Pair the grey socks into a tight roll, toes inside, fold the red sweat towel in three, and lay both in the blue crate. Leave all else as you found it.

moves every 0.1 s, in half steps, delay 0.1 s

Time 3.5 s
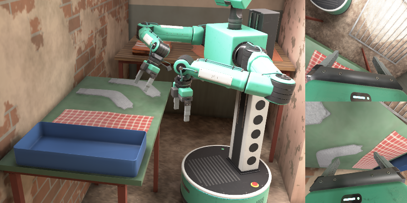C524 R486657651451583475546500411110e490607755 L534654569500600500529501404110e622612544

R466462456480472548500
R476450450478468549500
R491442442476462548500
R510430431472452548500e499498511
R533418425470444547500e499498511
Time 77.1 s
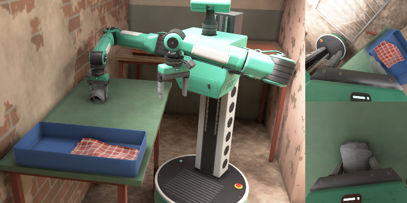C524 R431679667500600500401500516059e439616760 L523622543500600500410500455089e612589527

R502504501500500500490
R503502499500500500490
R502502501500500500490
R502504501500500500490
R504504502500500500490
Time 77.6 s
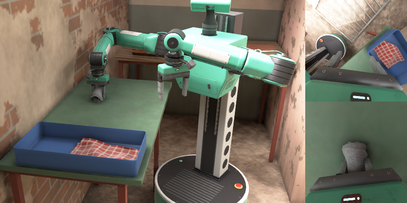C524 R431680667500600500401500516039e439616760 L523622543500600500410500455089e612589527

R504502502500500500490
R504498502500500500490
R502498501500500500490
R502500501500500500490
R502500501500500500490
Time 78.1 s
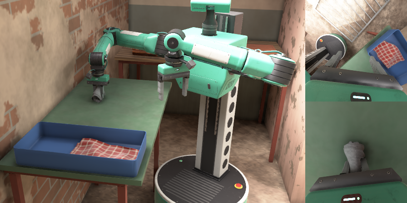C524 R431680667500600500401500516022e439616760 L523622543500600500410500455089e612589527

R502500501500500500490
R502500501500500500490
R503494499500500500490
R502482496
R502462492
R500438487
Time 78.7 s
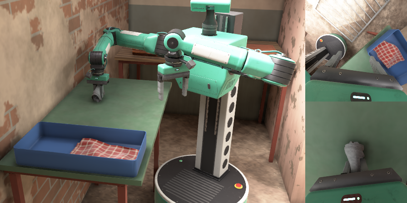C524 R431678667500600500401500517021e439616759 L523622543500600500410500455089e612589527

R502420483
R501412480
R498414472500494500500
R494424453497486501500e475460452
R489438428496476504500e467446432
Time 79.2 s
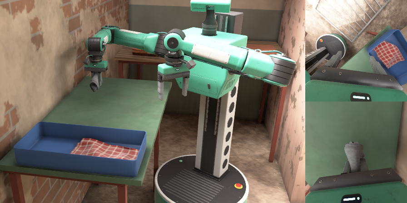C524 R430658661500600499401500514021e436612755 L523622543500600500410500455089e612589527

R483450400492462507500e464438415
R480462378489452508500e465438400
R477466370488448507500e469446395
R478466369487446509500e476450395
R478466369487444509500
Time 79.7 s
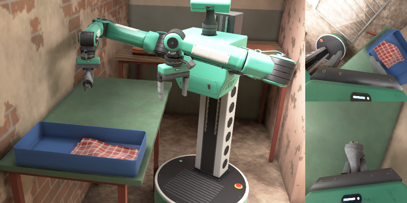C524 R423647632497600491403495478021e427597733 L523622543500600500410500455089e612589527

R478466369487444509500
R480472369487446509500
R478480373486450511500e497482398
R479492380486454515500e501488404
R480500387485458517500e502500411
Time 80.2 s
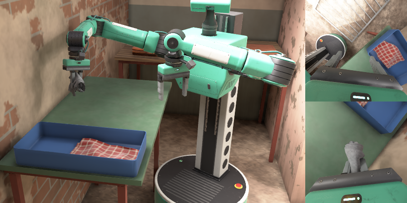C524 R416641599496598479423484439020e423589706 L523622543500600500410500455089e612589527

R480508392485460517500e503508417
R478512391485462517500
R480512392485462517500
R480512392485462517500
R479514394484462519500
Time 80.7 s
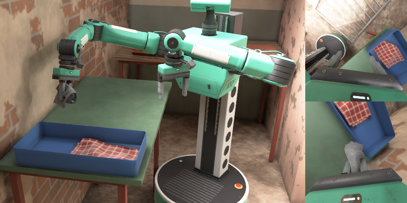C524 R410643570492594466451466420020e424590684 L523622543500600500410500455089e612589527

R480512396484464519500
R480512396487464518500
R482510406488466516500
R488508429489474513500
R492506458491484509500
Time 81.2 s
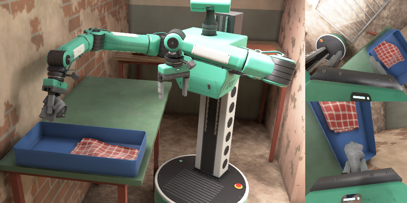C524 R405647544493588453481453414020e429597663 L523622542500600500410500455089e612589527

R496502485
hold
R500498504499498502500
R501498503
R502498501501496503500
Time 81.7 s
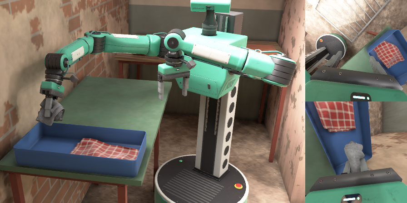C524 R404647540493586450486450415020e430600659 L523622543500600500410500455089e612589527

hold
R501498503
R500508500
R502522496
R503546490e507522481
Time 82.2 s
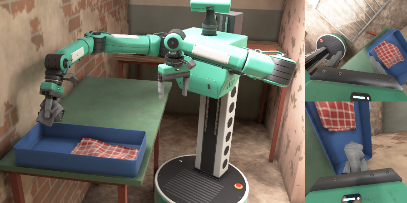C524 R404649539493587451487450414020e430600658 L523622543500600500410500455089e612589527

R503564486499500502500e509528478
R504572482
R504568482
R500564482
R501556480
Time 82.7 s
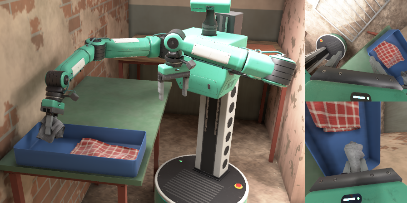C524 R404666535492587451487450414020e432607653 L523622542500600500410500455089e612589527

R498544477
R497532474
R496518471
R499510470
R501504476
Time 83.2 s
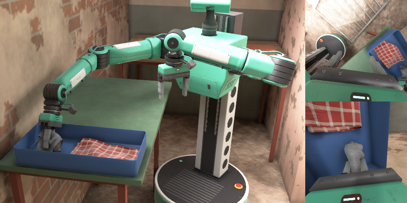C524 R403675528493587451487450414020e437615644 L523622542500600500410500455089e612589527

R502502483
R499498493
hold
hold
hold
R503494504
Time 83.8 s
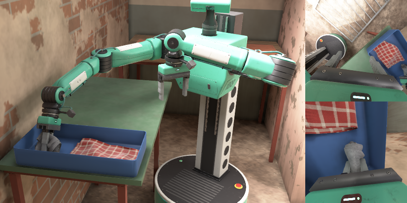C524 R402676525492587451487450414020e441617638 L523622543500600500410500455089e612589527

R503488504500500500524
R502484505
R503482508500500500540
R504482511499500502526
R503482513499500502521
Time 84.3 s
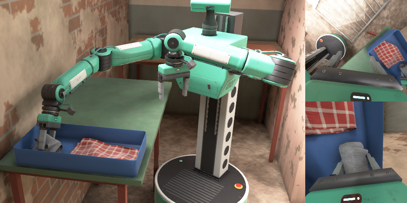C524 R403674525492587451486450414070e441615639 L523622542500600500410500455089e612589527

R505484513
R503484513
R502478514
R505466518
R505448525
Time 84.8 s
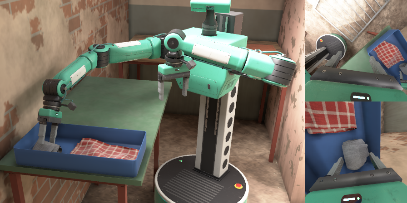C524 R403669528492587451487450415084e438612643 L523622542500600500410500455089e612589527

R507432530501500498497
R517430533505500498500
R529444532513500497492
R548468528522500495500
R567488522531500495493
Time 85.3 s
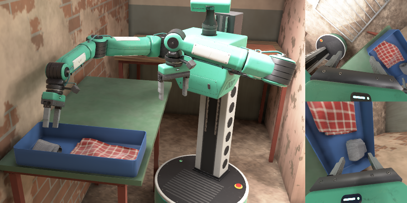C524 R407654535493589456485455412074e434603651 L523622543500600500410500455089e612589527

R578500519538498496500
R580502519540498495492
R579502521538500495500
R574502521537500494497
R558500518529500495500
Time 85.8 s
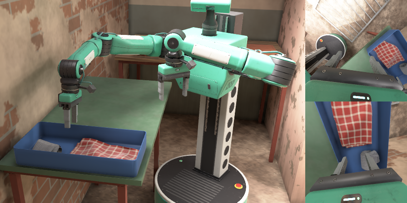C524 R425654539497599484485484403059e441597641 L523622542500600500410500455089e612589527

R540498513521500497500
R521498508e521494479
Re511500487
hold
hold
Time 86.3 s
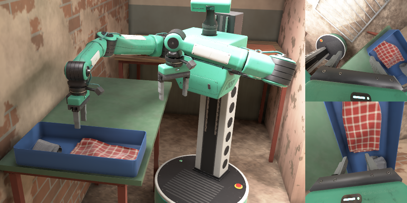C524 R434655541500600500484500401056e447595635 L523622542500600500410500455089e612589527

hold
hold
L487506498499492502496
L470516494499482502485
L445530489500466500500
R501500503 L428540484500454500491
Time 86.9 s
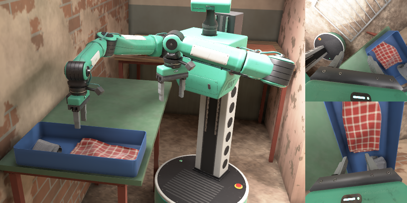C524 R434655541500600500485500401056e447596635 L520624542500600500413500450074e610589527

L420548481500450500500
L420552481498452499495
L428558482498458499500
L434562485499464502495
L440564486499468502500
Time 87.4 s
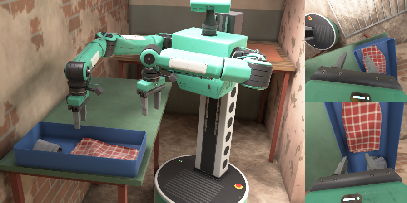C524 R434655541500600500485500401056e447596635 L500637537501600500440501420060e592593530

L444566488499470502496
L445566486499470502500
L448560488499472502500
L460546491497480501500
L474530494497486501500
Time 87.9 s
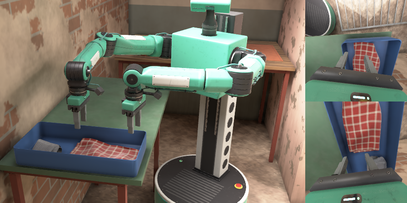C524 R434655541500600500485500401056e447596635 L487653533500600501462501407051e578601533

L487514498
hold
L502498501500500500500
hold
R501498503
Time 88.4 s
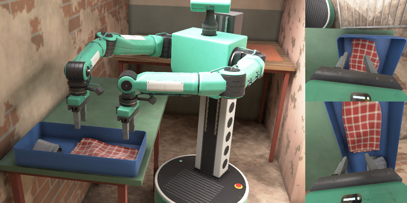C524 R434655541500600500485499401056e447596635 L481659532500600500471500404051e575603535

R503500504
R506506505504500500500 L507504504497500501500
R512514508507500499497 L511514505495500502500
R519528512510500498500 L514530503495500502500
R521544512510500498500 L513540504493500501500
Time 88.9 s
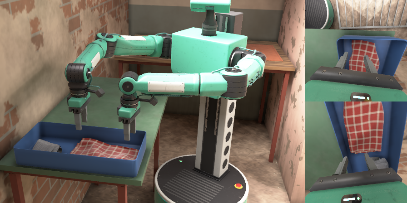C524 R435657542500600503484503401053e447596634 L482661533499600498471498404051e576604534

R513556509 L512546504
R504560504 L505546503
R500560504 L504544502
R501558503 L501542503
R501546503 L501536503
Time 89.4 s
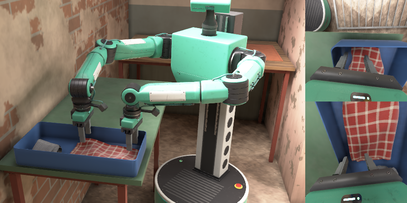C524 R437670543501600506485507401053e447603633 L484672533499600495471495404051e577609533

R502536501 L502530501
R502522501 L502522501
R503514504 L501514503
R501504503 L501510503
hold
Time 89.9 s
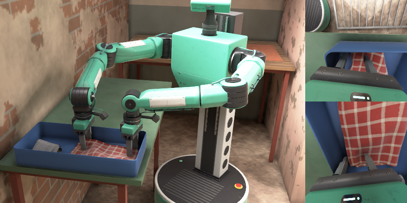C524 R438679543501600506485506401053e447608632 L484678533499600495471495404051e577612533

hold
hold
R502506501
R502512501497500501500
R501512503
hold
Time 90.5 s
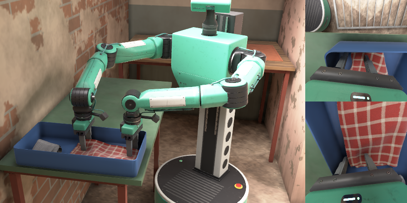C524 R438680543501600505484505401053e447609632 L484678533499600496471496404051e577613533

hold
R500510496493500501487 L500510496496500500488
R498512490484500501474 L498508490494500499475
R497510487483500503500 L496508485493500501500
R497510487486500502490 L495508484493500501487
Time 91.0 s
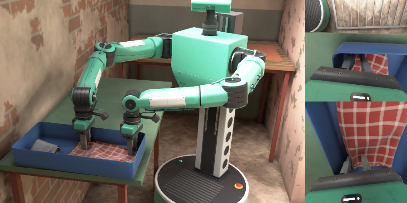C524 R438680542500600500485500401031e444609635 L484678532499600495471495405029e577612533

R498508486490500502490 L497508483493500501500
R499510488493500501491 L496508485494500499493
R498510486496500500491 L496508485496500500493
R500508487497500501500 L496508485495498502500
R503506490498500499495 L498506490
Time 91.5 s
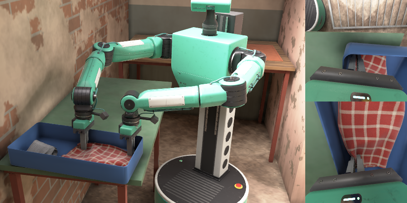C524 R436681538498599488484488402007e443609636 L483678528498599490470490405004e576612533

R504502497 L499502497498500499500
R501494498e509492491 L502492496498500499500
R502480496e511488487 L501478494
R501456494499500502500 L502456492497500501495
R501436494 L501438494
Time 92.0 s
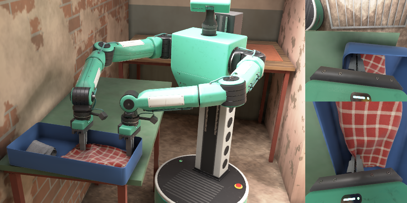C524 R436679536498599488484488402004e444607635 L482677526498599488471488405002e576611533

R502430492497500501500 L501430494
R502434492 L502434492
R499448493 L502450492498500499500
R498464495 L502466496
R501482498 L500482500
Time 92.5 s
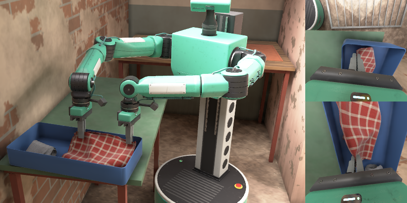C524 R436664534498599486484486402004e446600634 L482661524498599487471487405002e576603534

hold
hold
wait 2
R503508508503500499500 L504508506502500501500
R504520515507500499500 L504518511507502499500
R503534521512500499500 L503532517512504499500
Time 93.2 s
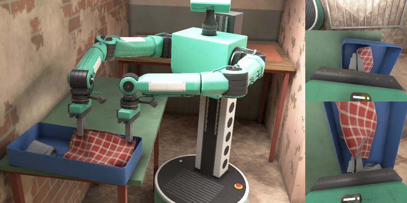C524 R436662534498599487484487402004e446600634 L482660524498599487471487405002e576603534

R505538527514500498500 L505538522514506498500
R506530532513500497500 L506532532513506497500
R506516537510500498500 L507516539508506497500
R505508538 L506506546504504500500
R505504538504500500500 L507504544504504500500e500502500
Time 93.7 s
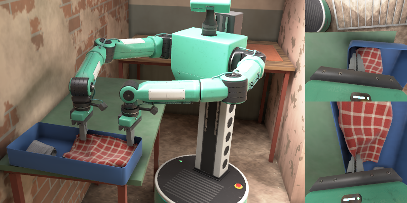C524 R437670540500600497484497401004e445603635 L483668530500600497466497406002e576608533

R506502537 L508506546504504500500
R505502536503500499500 L507506544503504499500
R504502529503500499500 L506508537503504499500
R504498520 L505506525501504498500
R501488507500502500500 L504496511498502499500
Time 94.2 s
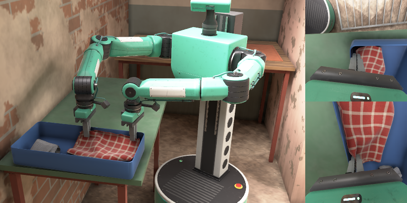C524 R438671548500600499484499401004e440601642 L485668540499600500464499407002e578607533

R501474498497502501500 L502482501496502500500
R499452493493504501500 L499458493493502501500
R501434489488504501500 L497436487490502502500
R498422490487506503500 L495424484487504503500
R498420490487508503500 L495420482486506502500
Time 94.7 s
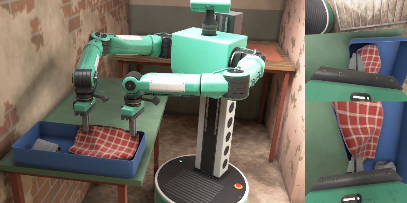C524 R438663548499600495482495402004e439597644 L484661540499600496462496408002e578603533

R496412494485512504500e500458518 L491414478483508503500
R495406502480514504500e494452530 L487408476481510506500
R493400505479516505500 L486402475479514507500
R494398508479518505500 L484398474479516507500
R496398509479520507500 L484398474479518507500
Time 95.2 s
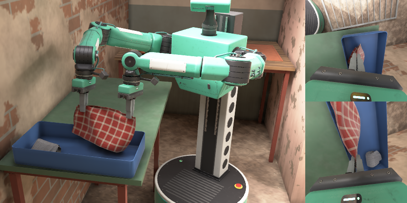C524 R436640547494598481472480406004e437585651 L481638534494598481455480413002e577590536

R496400513479520507500 L483402476479518507500
R496406521480522508500 L478408480480522508500
R497410528482526509500 L474412485482528509500
R499416533484530510500 L472416488484530510500
R500420536485532508500e510452534 L473420491486530511500
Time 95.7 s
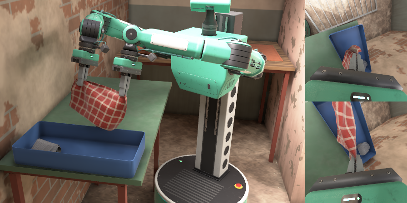C524 R434615551481592466457461418004e437574662 L475614529482592467442463428002e577579540

R500422536487532509500 L472422493486532511500
R501424534487530509500 L474424494486530511500
R502440528490524506500 L480442495488524507500
R502460519494516504500 L487462498491516505500
R500482509496508503500 L494480499
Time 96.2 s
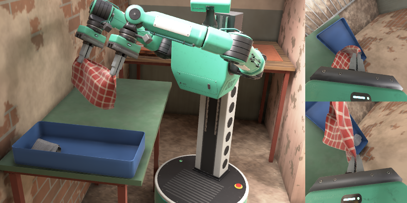C524 R434596559465586463442449437004e439562671 L468595527465586463430450450002e577573543

R501492503 L498492499499502502500
hold
hold
hold
hold
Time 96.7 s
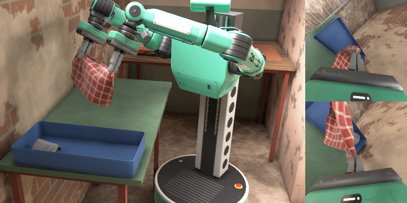C524 R434594560462585463440447440004e440561672 L467592527463585463429448453002e577572543

L504498502
R504498500
hold
hold
hold
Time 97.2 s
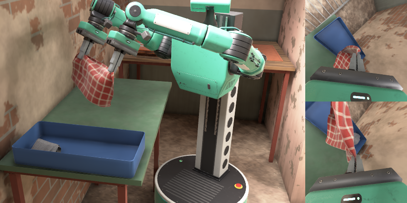C524 R434594560462585463440447440004e440561672 L467592527463585463429448453002e577572543

hold
hold
hold
B500500494
B500500483
